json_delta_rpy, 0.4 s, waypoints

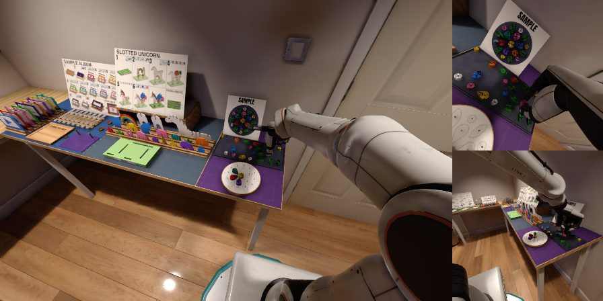R 589 121 66, 0 1 -100, 100 2 0, 6, tips 21 46 177, 22 85 179, 9 62 96, -14 58 86, -31 58 77. Camera 19 177 611, 68 17 -71, 25 -97 0

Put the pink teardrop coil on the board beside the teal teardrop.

{"arm": {"position": {"x": -20.8, "y": 17.5, "z": 0.6}, "rotation": {"roll": -0.2, "pitch": 0.3, "yaw": -17.3}, "grip": 0.00, "thumb": {"thumb_x": 2.0, "thumb_y": 6.0, "thumb_z": -2.0}, "index": {"index_x": 0.7, "index_y": -5.7, "index_z": -1.5}, "middle": {"middle_x": -0.1, "middle_y": -0.1, "middle_z": -0.3}, "ring": {"ring_x": 0.0, "ring_y": 1.0, "ring_z": -1.0}, "little": {"little_x": 0.6, "little_y": -0.1, "little_z": -0.3}}}
